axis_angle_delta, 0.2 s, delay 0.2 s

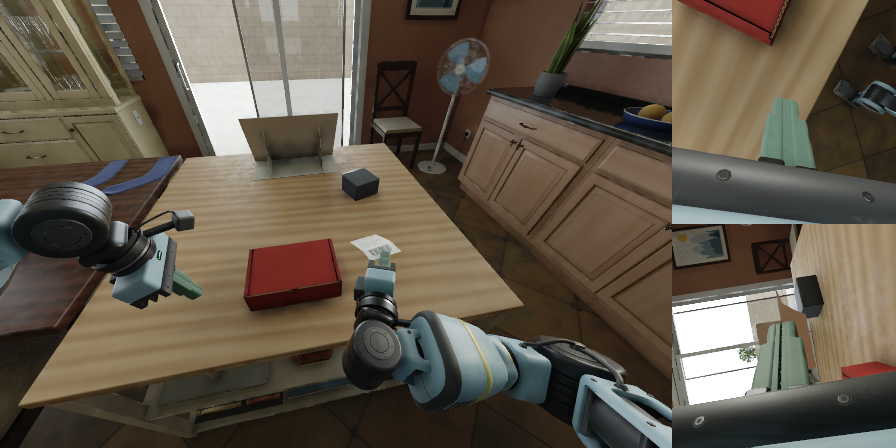R 514 -104 182, 95 -27 -14, -16 -7 -98, 0. L 431 269 185, 12 -23 -96, -92 -39 -2, 0. Base. Head 0 42. Camera 204 1 559, 74 0 -67, 0 -100 0

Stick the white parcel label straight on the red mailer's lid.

right position: 0.0 -0.1 0.0; rotation: 0.89 0.22 -0.41 0.1; gripper: 0.0
left position: 0.0 -0.1 0.0
base: 0.3 5.3 -3.0
head: -0.1 0.0
